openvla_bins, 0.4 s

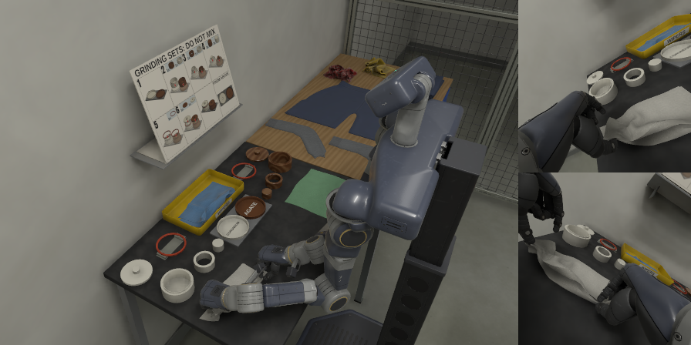R 6 332 1405, -32 76 57, -84 -51 21, 0, tips 14 29 124, 18 43 123, 6 45 63, -10 43 56, -22 42 51. L -122 383 1280, -5 62 78, 86 43 -28, 35, tips 15 -12 125, 15 -81 125, 6 -44 74, -10 -40 66, -21 -39 59. Base. Camera 1170, 1 -78 -63

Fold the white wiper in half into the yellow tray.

128 128 128 128 128 128 0 128 128 128 128 128 128 128 128 128 128 128 128 128 128 128 125 125 125 121 135 118 94 128 128 128 128 128 128 128 128 128 128 128 128 128 128 128 128 128 128
